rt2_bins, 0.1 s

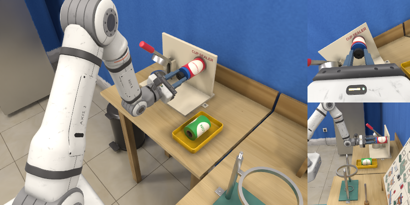R 650 199 150, 100 0 0, 0 -91 -41, 31. Base. Camera 101 -325 697, 46 59 -67, 75 -66 -6

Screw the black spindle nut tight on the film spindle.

0 128 128 128 170 129 128 253 128 128 128
